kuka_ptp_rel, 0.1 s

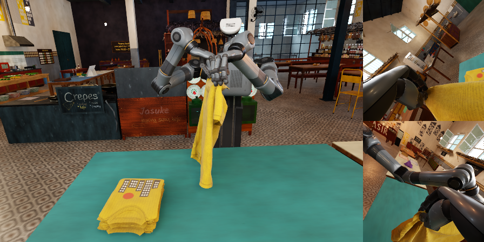R joints 56 45 -10 114 100 -95 -4, 492 -73 1255, -4 16 -99, 23 96 15, 0, tips 16 45 120, 24 58 125, 6 58 125, -13 52 121. L joints 68 14 -23 80 23 -71 7, 750 -10 1257, 48 -2 -88, -73 54 -41, 0, tips 17 -46 120, 24 -58 124, 6 -57 124, -13 -53 121. Torso joints 700. Base. Camera 1487 41 1367, -92 -24 -32, -24 97 -3

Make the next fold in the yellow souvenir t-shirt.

R: PTP_REL {A1 -0.98, A2 -0.54, A3 -1.39, A4 1.62, A5 -1.77, A6 1.46, A7 1.06}
L: PTP_REL {A1 -1.77, A2 0.62, A3 0.15, A4 1.60, A5 -0.34, A6 -0.74, A7 0.10}
